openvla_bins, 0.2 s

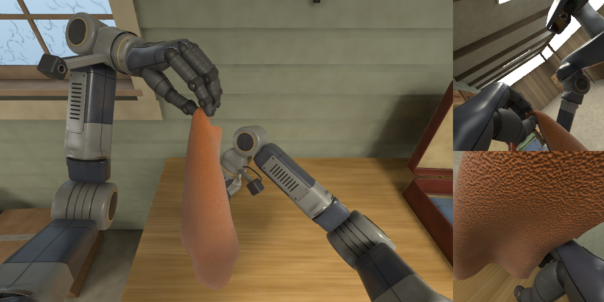R -37 165 584, 6 75 66, -96 23 -17, 46, tips 15 16 124, 21 77 125, 4 77 125, -13 78 121, -27 80 109. L -36 -58 308, 62 77 18, -61 32 73, 0, tips 20 -46 121, 20 -62 126, 4 -54 123, -12 -53 122, -27 -55 109. Base. Head 0 40. Camera 1527, 0 -76 -65

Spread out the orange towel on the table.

129 129 127 128 128 128 122 128 128 128 128 128 128 128 128 128 128 128 128 128 128 128 128 128 128 128 128 128 0 128 128 128 128 128 128 128 128 128 128 128 128 128 128 128 128 128 128 128 128
